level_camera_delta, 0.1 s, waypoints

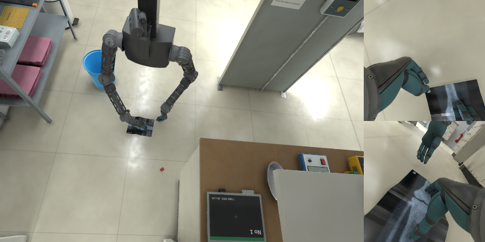R -118 1898 794, 3 100 0, 99 -3 -11, 96, tips 16 -19 120, 22 108 123, 4 111 124, -13 109 120. L 50 1850 849, -68 72 -15, -70 -70 -17, 3, tips 15 -38 124, 21 -56 125, 4 -55 126, -13 -56 122. Base. Camera 1910, 13 90 42, 99 -15 0

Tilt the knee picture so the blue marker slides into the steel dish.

R502497499500500501500t499511504i499495502m500491501r500493501 L500500500499500501501t500500501i500500500m500500500r500500500 B500500500
